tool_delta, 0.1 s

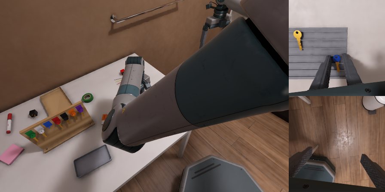R 383 491 844, 0 100 0, 93 0 37, 128. L -63 637 519, 0 100 0, -71 0 -70, 29. Base. Camera 655, -5 74 67, 100 6 0

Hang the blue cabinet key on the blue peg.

R500500500 L500500501500500500493 B500500500
